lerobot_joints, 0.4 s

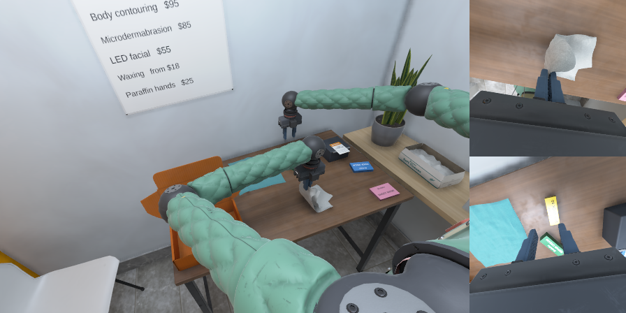R joints 74 33 -86 72 79 -81 47, 943 -223 140, 0 0 -100, -14 -99 0, 39. L joints 67 21 -90 110 67 -89 83, 607 -94 128, 0 0 -100, -9 -100 0, 3. Torso joints 812. Base. Camera 100 354 856, 74 -22 -64, -38 -92 -12
{"right_j1.pos": 74.5, "right_j2.pos": 33.0, "right_j3.pos": -86.0, "right_j4.pos": 72.1, "right_j5.pos": 78.8, "right_j6.pos": -81.4, "right_j7.pos": 47.2, "right_grip.pos": 35, "left_j1.pos": 67.3, "left_j2.pos": 21.5, "left_j3.pos": -89.9, "left_j4.pos": 109.8, "left_j5.pos": 66.8, "left_j6.pos": -89.3, "left_j7.pos": 83.5, "left_grip.pos": 3, "t1.pos": 812.0, "forward.pos": 0.0, "left.pos": 0.0, "turn_left.pos": 0.0}

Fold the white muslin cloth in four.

{"right_j1.pos": 74.5, "right_j2.pos": 33.0, "right_j3.pos": -86.0, "right_j4.pos": 72.0, "right_j5.pos": 78.8, "right_j6.pos": -81.4, "right_j7.pos": 47.2, "right_grip.pos": 35, "left_j1.pos": 65.5, "left_j2.pos": 25.2, "left_j3.pos": -90.8, "left_j4.pos": 110.4, "left_j5.pos": 64.9, "left_j6.pos": -87.3, "left_j7.pos": 81.0, "left_grip.pos": 0, "t1.pos": 812.0, "forward.pos": 0.0, "left.pos": 0.0, "turn_left.pos": 0.0}
